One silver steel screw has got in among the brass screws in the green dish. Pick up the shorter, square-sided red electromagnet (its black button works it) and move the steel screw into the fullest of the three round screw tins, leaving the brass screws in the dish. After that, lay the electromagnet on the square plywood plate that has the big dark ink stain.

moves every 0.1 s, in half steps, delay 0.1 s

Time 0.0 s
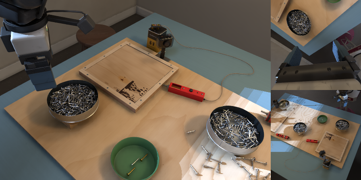C545 R456578341503600506529505405094e390448219

hold
R508504505500502498500
R521510513500504496500
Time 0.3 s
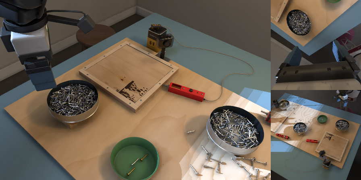C545 R456578341503600506529505405094e390448219

R544520523500508494500
R570528536499514490500
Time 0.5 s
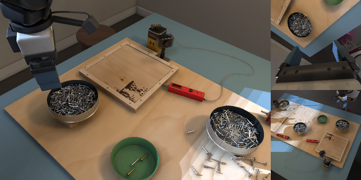C545 R458579342505600506528504404094e391449221

R587536545497518486500
R593540548497518486500
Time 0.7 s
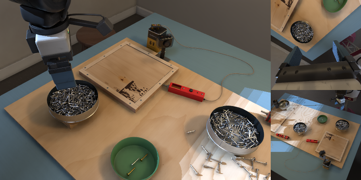C545 R468583347509599504522502402094e395451226

R595542550499520486500
R595540552499520484500
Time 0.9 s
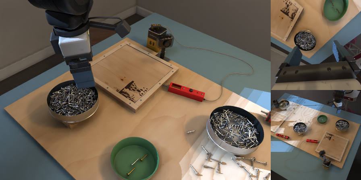C545 R478587352514599502515500401094e401455234

R595540552499520484500
R597542550499520484460
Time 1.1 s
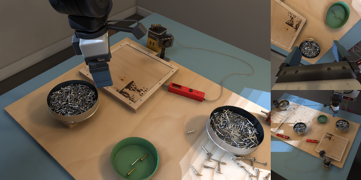C545 R488591358520598501508499400094e406460242

R597542550499518484460
R595540550497518484460
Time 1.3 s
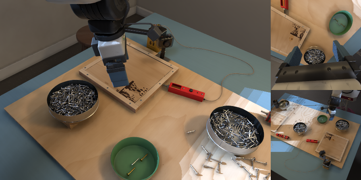C545 R496595362524597499502499400094e412465249

R595540550497520484500
R597540550499520484500
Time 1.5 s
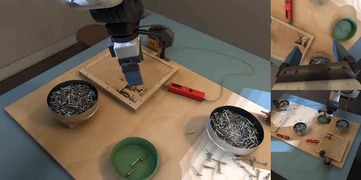C545 R506599367529596496495497400094e418471256

R595540550499520482463
R595540550499518482500
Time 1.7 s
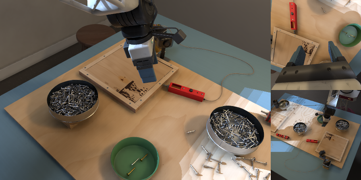C545 R519604374535593492485497401063e425478263

R595540552499518484500
R595540550499520484500
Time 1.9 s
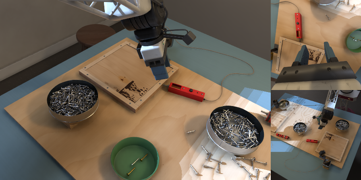C545 R529609379540591489478498402048e430485270

R593540548499520484500
R591538546497518484500
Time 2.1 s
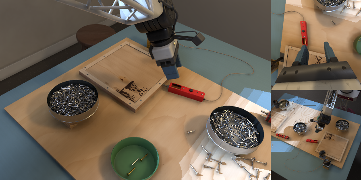C545 R539613385544589485471498404048e436494277

R575530539499514488500
R550520527499510492500
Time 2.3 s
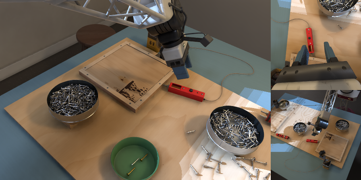C545 R549617389547586481465499406048e442503283

R527510514500506494500
R510504507
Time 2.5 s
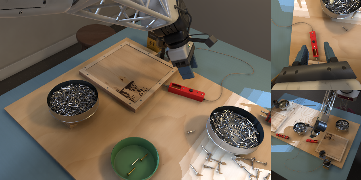C545 R553619392548585480462500408048e446509286

R502500502
hold
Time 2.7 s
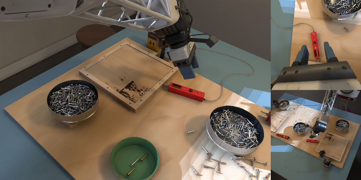C545 R554619392549585479461500408048e446510287

hold
R502508498
R507518492
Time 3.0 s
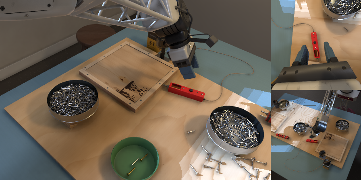C545 R554619392549585480461500408048e446510287

R513540481
R520560473
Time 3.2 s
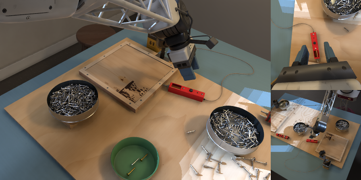C545 R554621391549585480461500408048e447511287

R522570471
R519564477
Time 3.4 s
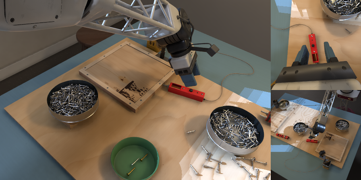C545 R556627389549585480461500408048e449513287

R511548487
R504532494
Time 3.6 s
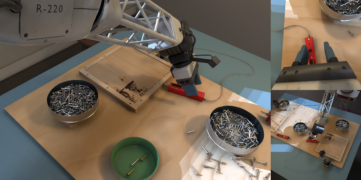C545 R558634386549585479461500408048e451515287

R500514498
R500502500
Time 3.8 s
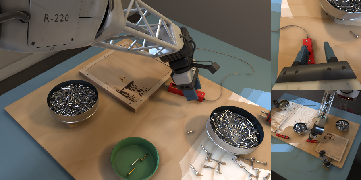C545 R559638385549585480461500408048e452517288

R502492502
R502484504
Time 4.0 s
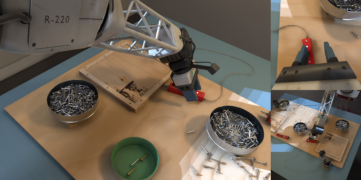C545 R559638385549585480461500408048e452517288

R505484512
R510490523
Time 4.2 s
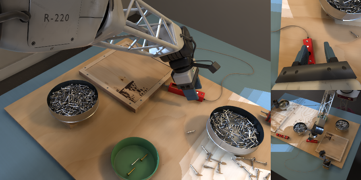C545 R559636385549585480461500408048e452517288

R512498529
R512500527
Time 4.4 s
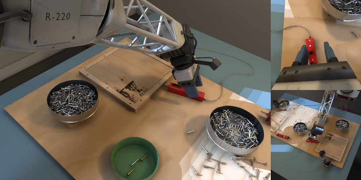C545 R560635388549585480461500408048e452518289

R507500518
hold
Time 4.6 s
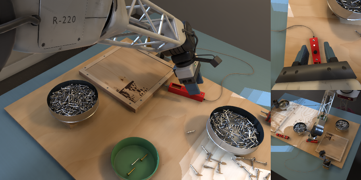C545 R562635391549585480461500408048e453520291

hold
hold
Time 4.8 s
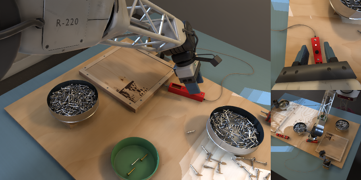C545 R562635392549585479461500408048e453521291

R500502500
R502516500
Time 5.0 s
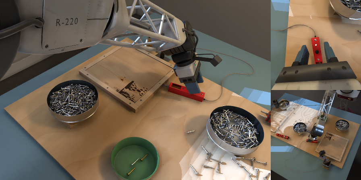C545 R562635392549585480461500408048e453521291

R504530500
R504538498
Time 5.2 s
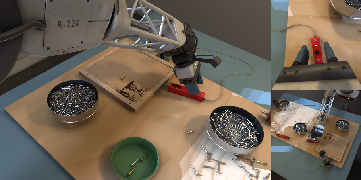C545 R562638392549585480461500408048e454522291

R504536498500500500460
R502526498500500500460
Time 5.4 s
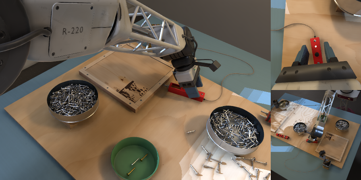C545 R562641391549585480461500408048e454524292

R502510500500500500460
hold
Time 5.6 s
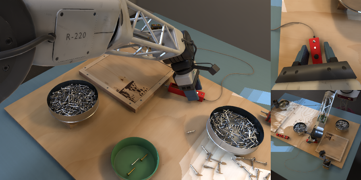C545 R563644391549585480461500408040e455526293

R500500500500500500467
hold
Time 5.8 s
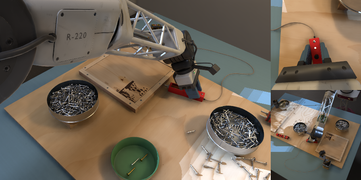C545 R563644391549585480461500408028e455526293

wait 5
R500486496
R497466490
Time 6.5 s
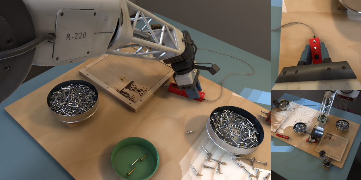C545 R563644391549585480461500408028e455526293

R497434486500496496500
R497414480499490492500
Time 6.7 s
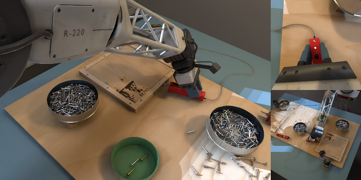C545 R563640390549585480461500408028e455523291

R494402472501484486500
R487408461501478482500
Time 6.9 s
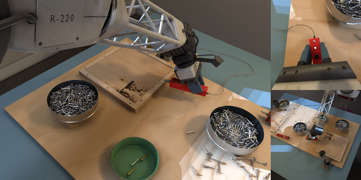C545 R562631388552583481465501406028e452517288

R479424449501474478500e458398443
R470444438500472476500e458394443
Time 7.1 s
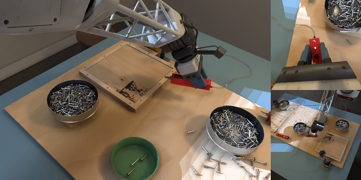C545 R561621384559579486472504404028e448507282

R462462430500472476500e458408439
R459468428500472476500e456422435
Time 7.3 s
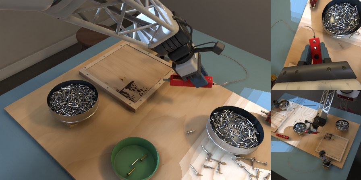C545 R558615378567574493483506402028e443496276

R457476429499472478500e460430438
R455482429499472478500e462438440
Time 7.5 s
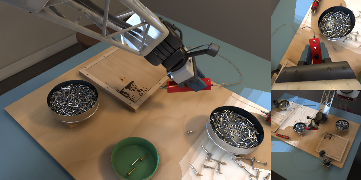C545 R554612370574567501495507400028e438487269

R453486429501472478500
R451488429501472478500
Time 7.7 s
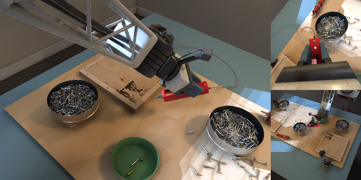C545 R549610362579561509506507400028e434480263

R449492429500472476500
R448500431500472476500
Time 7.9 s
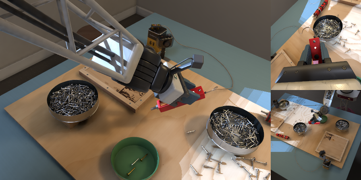C545 R545609356582556515514507401028e430476256

R448510433501472478500
R450518437501474478500
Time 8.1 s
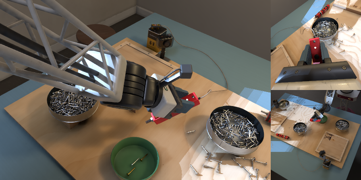C545 R539608349584548524525505403028e426473249

R459520449501478482500
R472516466501484488500
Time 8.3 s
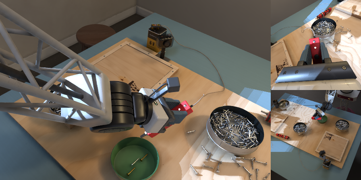C545 R532610340585540535537502407028e423472244

R485508483500492494500
hold
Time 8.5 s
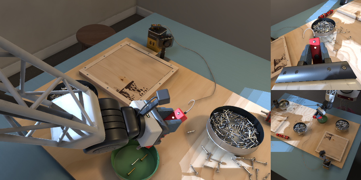C545 R529612336584535540543501410028e423472241

R500500500
hold
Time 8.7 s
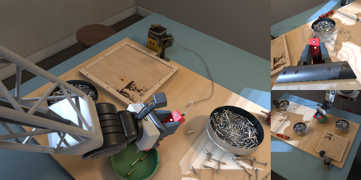C545 R528612335584535541544500410028e422472241

R500500500
hold
R500508500
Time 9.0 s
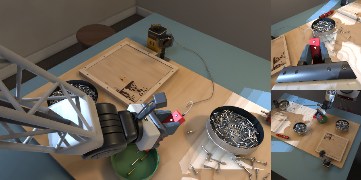C545 R528612335584535541544500410028e422473241

R500518500500500498500
R498534498
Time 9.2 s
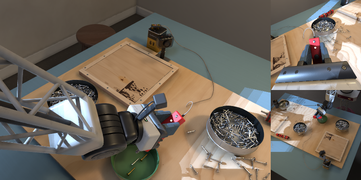C545 R528614335584535541544500410028e423473241

R498548498
R500546500
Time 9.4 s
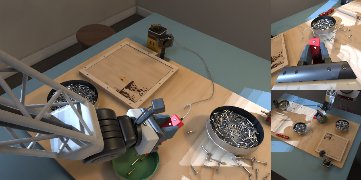C545 R528618335585534541544500410028e424475243

R500536500
R500522500
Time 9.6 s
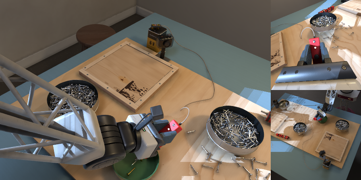C545 R528623335585534541544500410028e426478246

R500510500500498500500
R500496500
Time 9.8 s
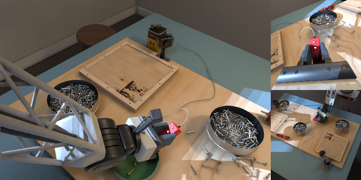C545 R528625335585534541544500410028e427479247

R500484500
R498462502500500502500
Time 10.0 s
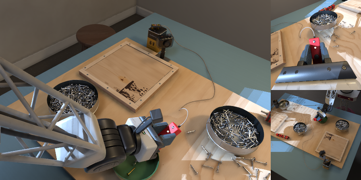C545 R528624335584534542544500410028e427479247

R496438506498500504500
R491422515495498508500
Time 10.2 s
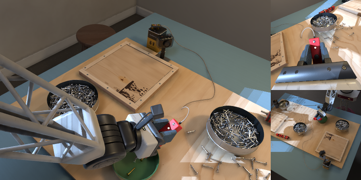C545 R528619335584535542544500410028e426477245

R484416525491496515500
R466426538489494519500
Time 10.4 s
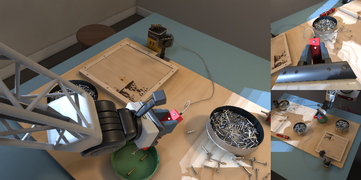C545 R527610337582539542545499411028e422472241

R449450551489494521500
R434476560489494521500
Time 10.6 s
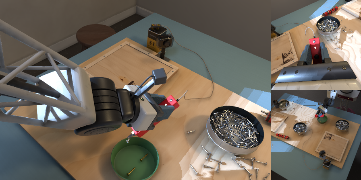C545 R522603342578546542547499412028e417467238

R424494567489494521500
R418508567487494519500
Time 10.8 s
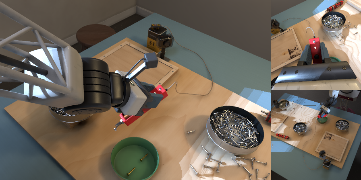C545 R515601349574554541549499413028e413464239

R418514567487494519500
R418518567489494519500
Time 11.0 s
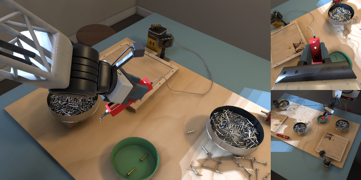C545 R506602356569561540551498414028e411462242

R418520565489494521500
R418524565489494519500
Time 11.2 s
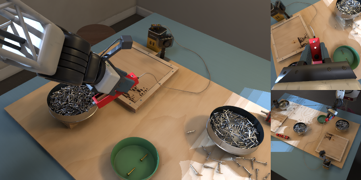C545 R497605363563567539553499415028e409462246

R418528565489494519500
R422534559491496517500
